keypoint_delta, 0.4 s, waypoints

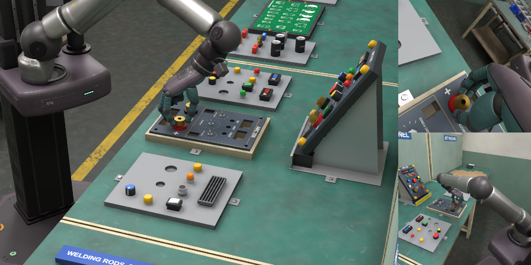R -45 819 1442, 0 100 0, -99 0 -16, 24, tips 15 27 124, 24 66 125, 6 66 125, -10 43 56, -22 42 51. Base. Camera 870, 0 51 86, 100 0 0

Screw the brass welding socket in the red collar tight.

R499500500486500539516500460t500495500i500505500m500506500r500499504l500499503 B500500500
